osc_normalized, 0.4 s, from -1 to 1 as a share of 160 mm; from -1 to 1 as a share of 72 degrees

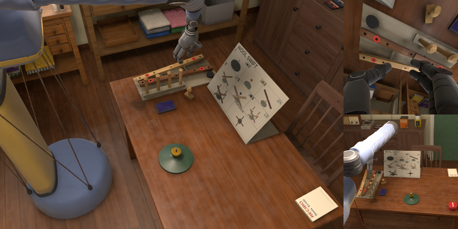R 815 25 912, -5 20 -98, -92 -38 -3, 46, tips 0 -35 176, 15 34 178, -15 33 178. Base. Camera 339 -1143 1917, 21 61 -77, 95 -32 1

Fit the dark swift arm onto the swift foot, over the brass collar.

[-0.009, -0.005, -0.008, -0.011, -0.030, 0.225, 0.39, 0.000, 0.000, 0.000, 0.000, 0.000, 0.000, 0.000, 0.000, 0.000, 0.000, 0.000, 0.000]
